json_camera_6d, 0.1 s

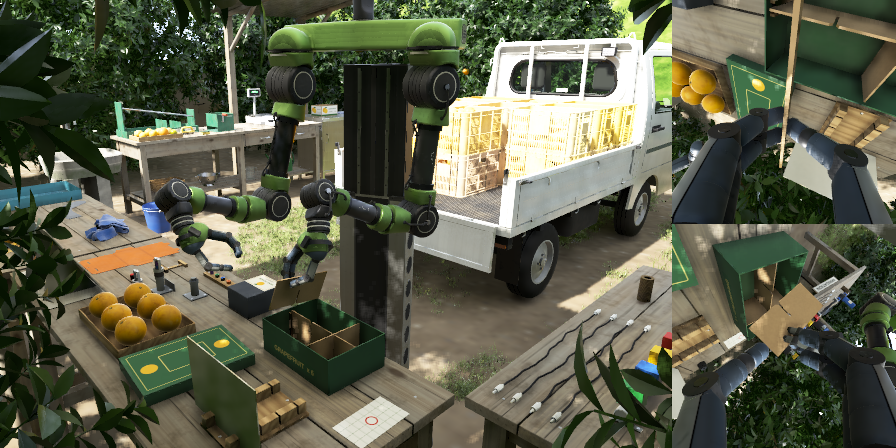R -278 95 1360, 85 51 10, 41 -77 49, 30, tips 0 -24 146, 12 23 147, -12 23 147. L -116 148 1331, -51 83 20, 64 53 -56, 0, tips 0 9 144, 12 -5 146, -12 -5 146. Base. Camera 1590, -1 -95 -30
{"right": {"position": [-0.278, 0.095, 1.360], "rotation": [-0.327, 0.373, 0.868, 0.406, -0.775, 0.485], "gripper": 0.030, "thumb": [0.000, -0.024, 0.146], "index": [0.012, 0.023, 0.147], "middle": [-0.012, 0.023, 0.147]}, "left": {"position": [-0.116, 0.148, 1.331], "rotation": [0.568, 0.160, 0.807, 0.643, 0.527, -0.556], "gripper": 0.000, "thumb": [0.000, 0.009, 0.144], "index": [0.012, -0.005, 0.146], "middle": [-0.012, -0.005, 0.146]}, "base": [0.000, 0.000, 0.000]}

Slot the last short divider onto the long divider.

{"right": {"position": [-0.267, 0.090, 1.360], "rotation": [-0.448, 0.354, 0.821, 0.434, -0.717, 0.546], "gripper": 0.030, "thumb": [0.000, -0.025, 0.145], "index": [0.012, 0.023, 0.146], "middle": [-0.012, 0.024, 0.147]}, "left": {"position": [-0.100, 0.173, 1.344], "rotation": [0.703, 0.071, 0.708, 0.642, 0.365, -0.674], "gripper": 0.001, "thumb": [0.000, -0.010, 0.134], "index": [0.012, 0.012, 0.137], "middle": [-0.012, 0.009, 0.139]}, "base": [0.000, 0.000, 0.000]}
